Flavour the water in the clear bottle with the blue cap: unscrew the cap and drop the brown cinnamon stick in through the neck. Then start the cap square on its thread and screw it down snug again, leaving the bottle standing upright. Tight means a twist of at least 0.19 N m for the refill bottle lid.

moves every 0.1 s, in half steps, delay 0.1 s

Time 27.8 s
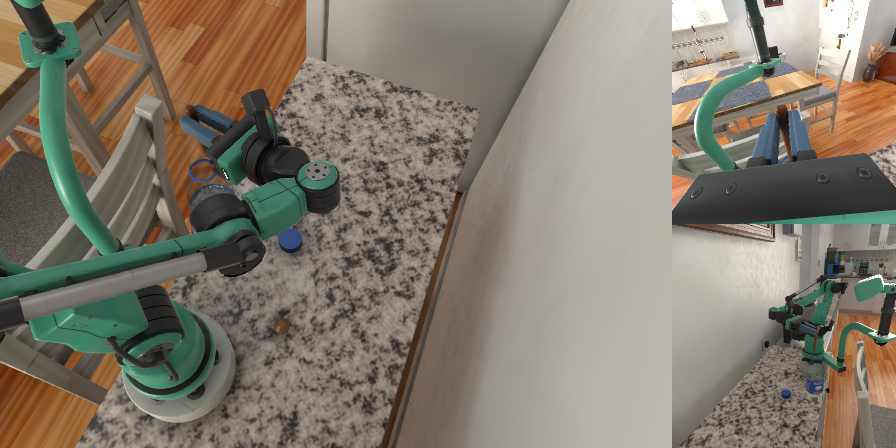C560 R464608345422517560561498580011

R498500499501500503500
R500500500
hold
R500502500
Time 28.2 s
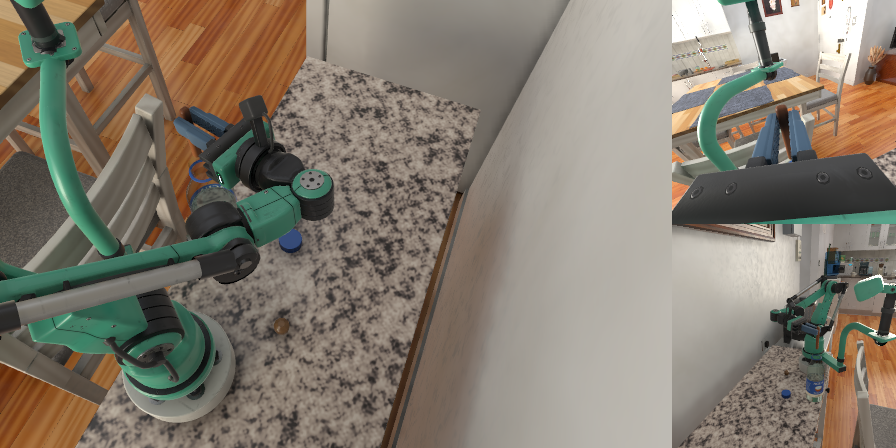C560 R463608345421513560561500579011

R500508500
R500518500
R500532500
R500542500
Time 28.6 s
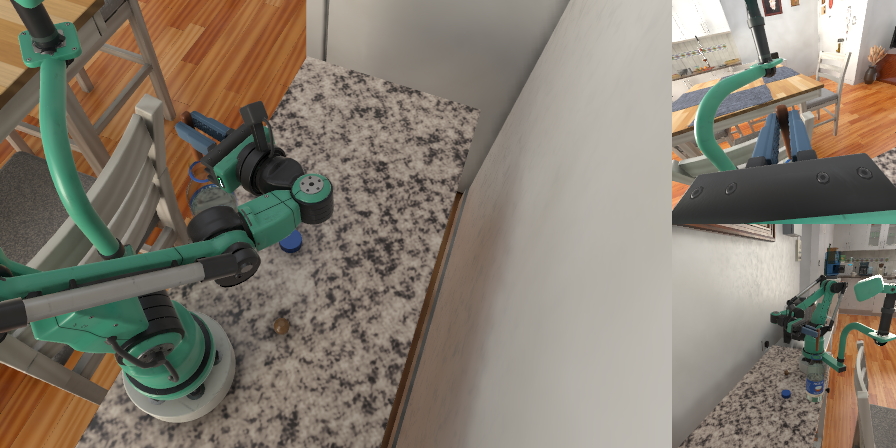C560 R463611345421513560561500579011

R502546501
R500546500
R500534500
R500522500498500499514
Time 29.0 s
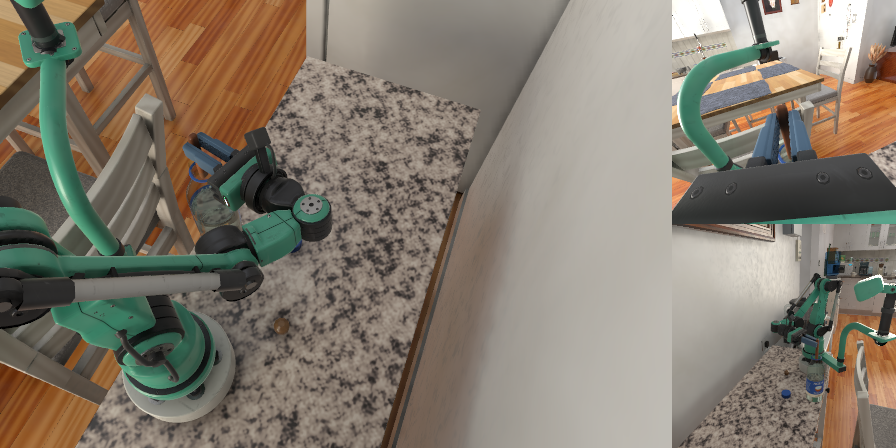C560 R463620345421513560561500579011

R500512500
hold
hold
hold
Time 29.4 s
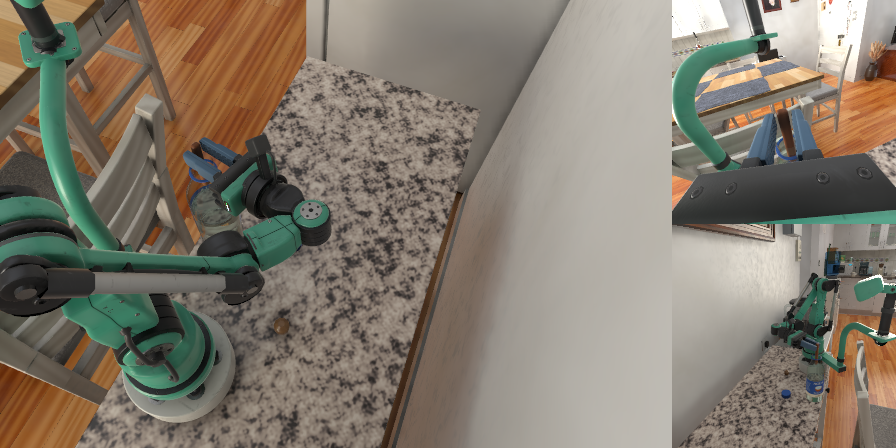C560 R463623345421514560561500579024

hold
hold
hold
hold
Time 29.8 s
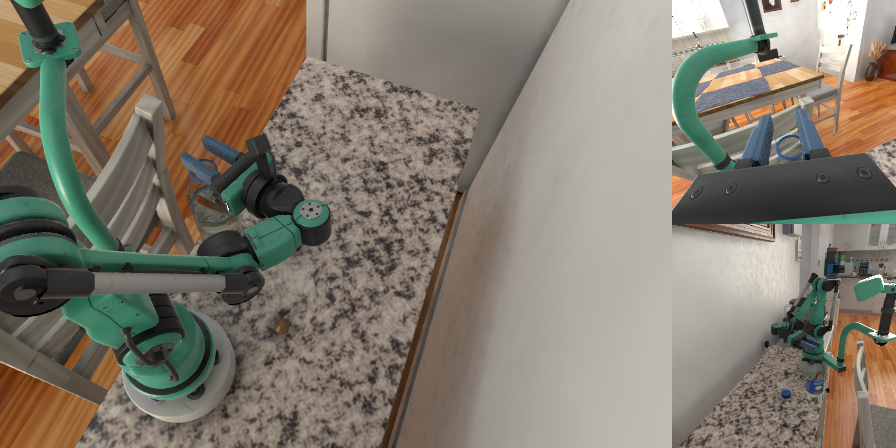C560 R463623345421514560561500579025

hold
hold
R501500498501500494500
R503500497499502488500
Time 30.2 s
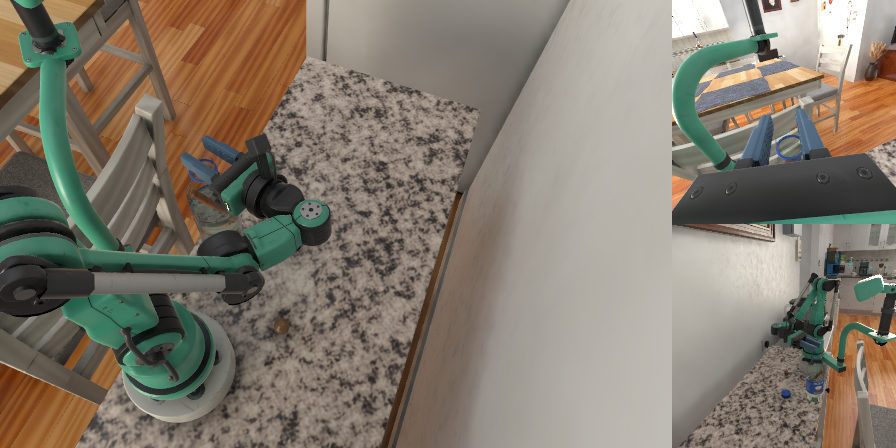C560 R463623345422514560561500579025

R506500496496502479500
R509502495494502469500
R511502496494500464500
R511502494494500464500
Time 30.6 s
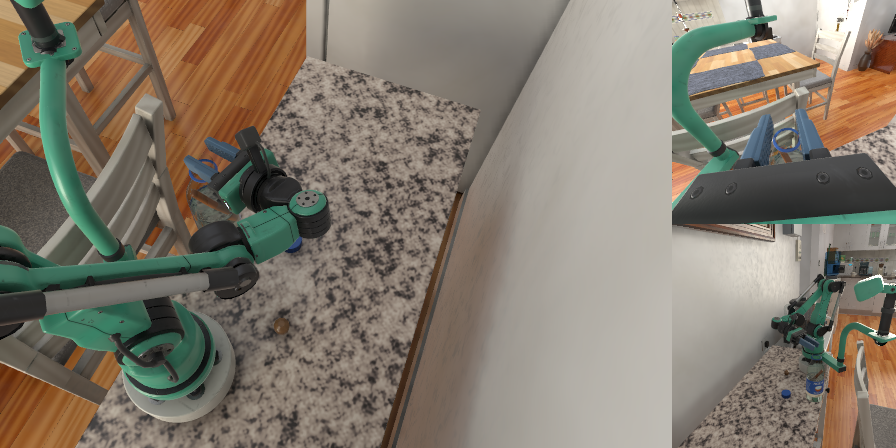C560 R464623344426530561561491579025

R510502493494498464500
R510500491495496463500
R512500492497494462500
R511500494499492462500
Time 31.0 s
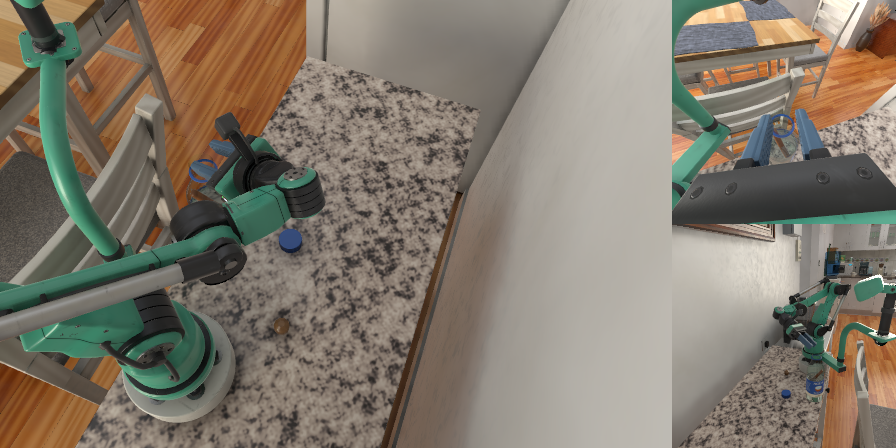C560 R466623343435549558556480580025

R511502494498490464500
R512502492498490464500
R512500492498486464500
R512500492499484467500
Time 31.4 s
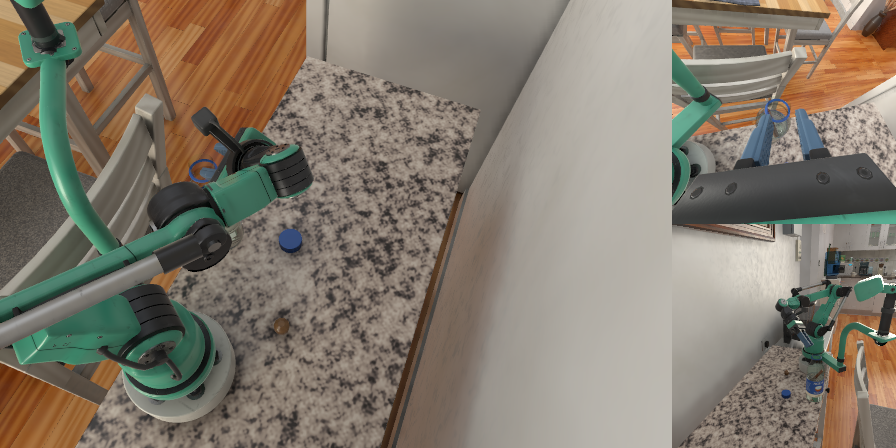C560 R469623341449568552541466584025

R512500492499482467500
R512500492499482467500
R511500494499480467500
R512500492499478469503
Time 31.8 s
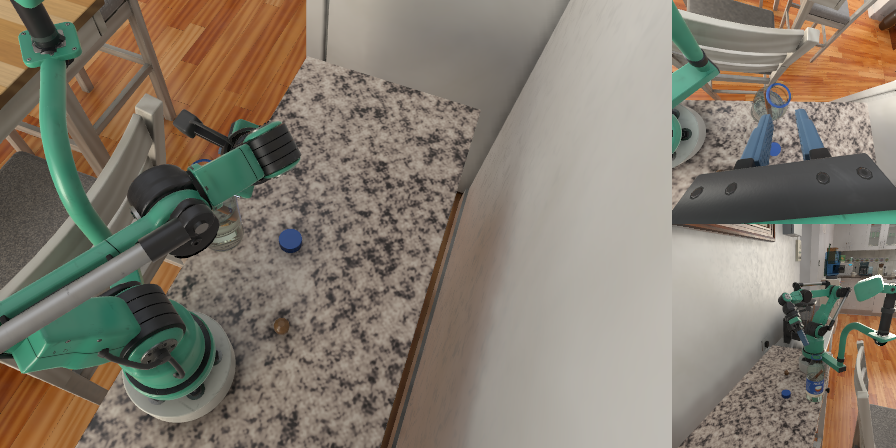C560 R471623339459579547523459588025

R514500493498476471500
R514500493498476471500
R512500492499474473500
R512502492498474475500
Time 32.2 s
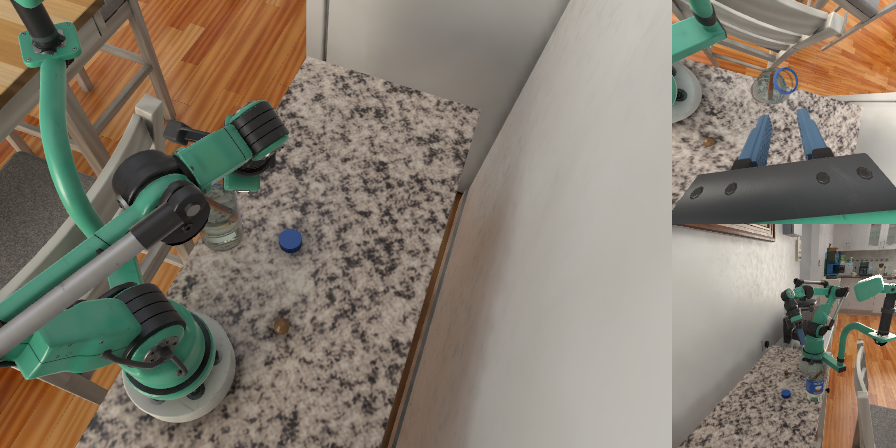C560 R475623338472588539494458591028

R514502493496472474500
R514502493496472474500
R515502491497470477503
R515504491496470479500
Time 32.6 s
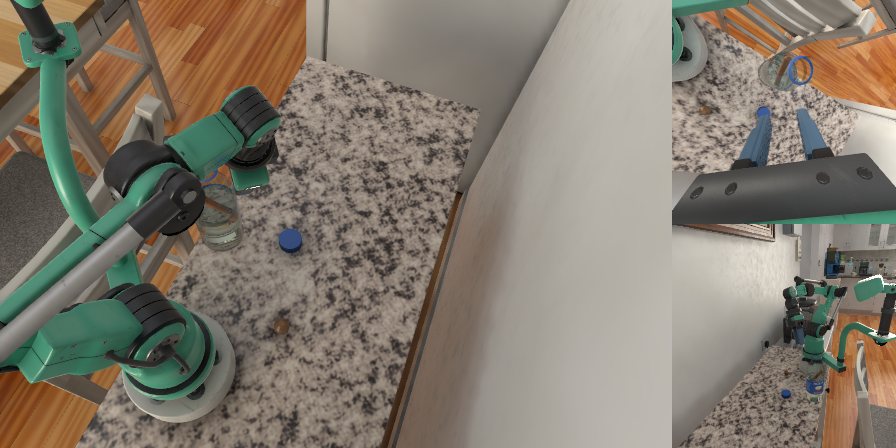C560 R477624336482593532468464587028

R516506494495470478500
R516506494495468478504
R516508494496468481500
R516510494495468482500
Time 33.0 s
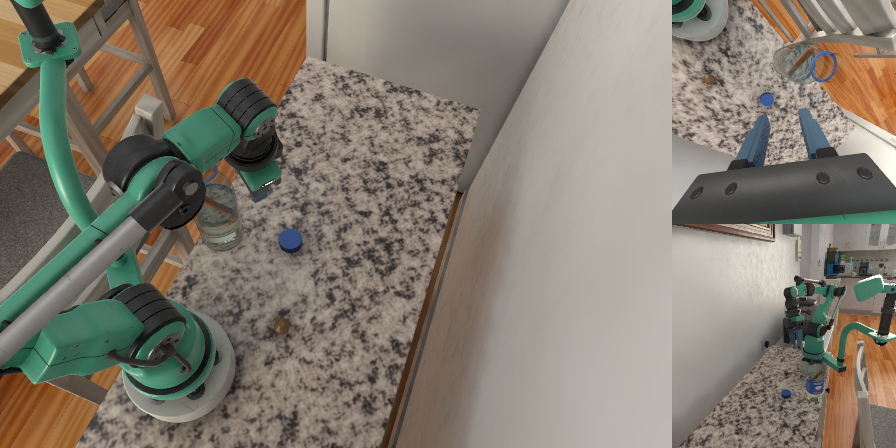C560 R481625334491596525443474578032

R515510496494466484500
R513512495494466484500
R512514497494466484500
R512514497493466486504
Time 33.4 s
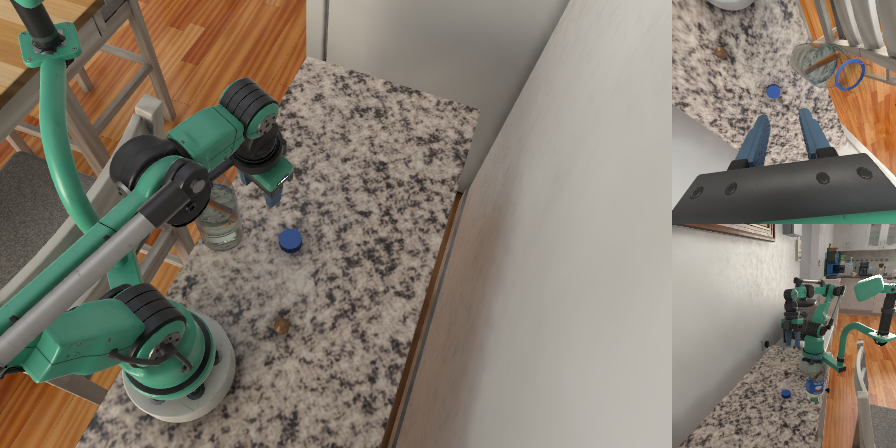C560 R484628333497598519422486561032

R512516499494466489500
R512516499494466489505
R511518500494464489500
R511520500493464490500
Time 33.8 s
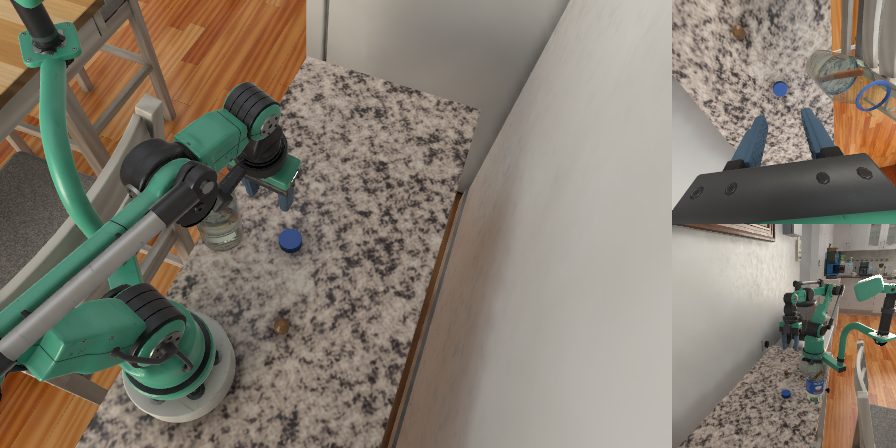C560 R487631333502599515408496539037

R511520500492464492500
R508520501492464492503
R507522503492464492500
R506524505492464492500
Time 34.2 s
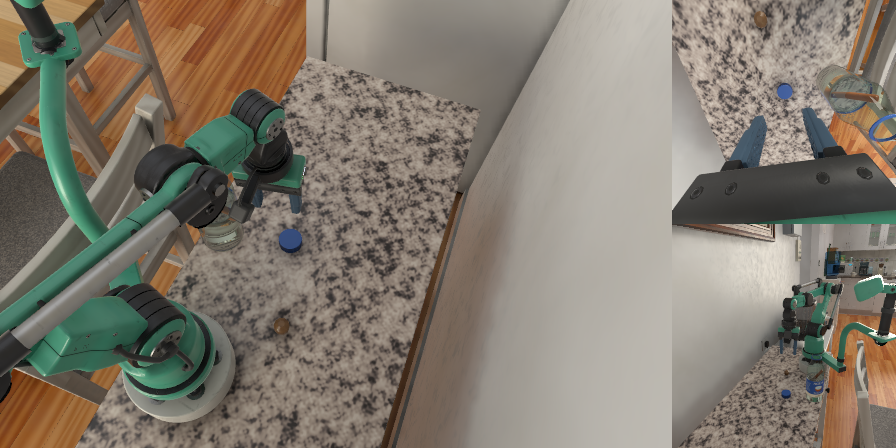C560 R489636333505599510401503513040

R507524503494464495500
R506526505493464497504
R506528505493462497500
R506528507495462498500
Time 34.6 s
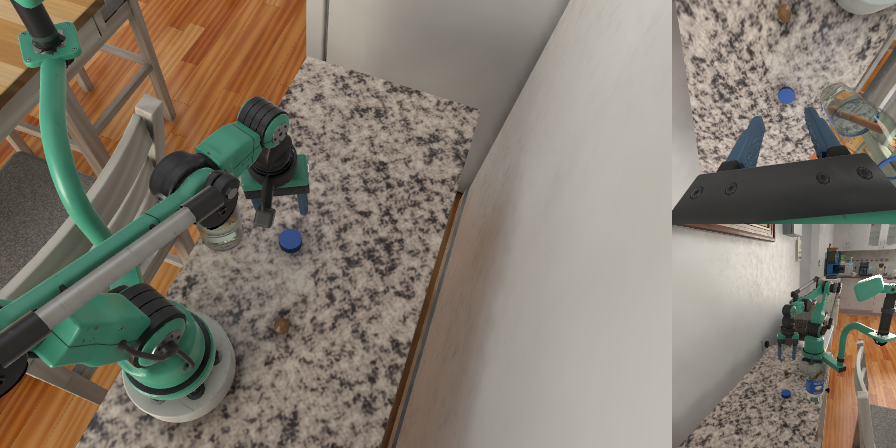C560 R490641334506600506401507485044

R505530509495462498500
R505534509494464499505
R503536508495464502500
R501538512495464502500
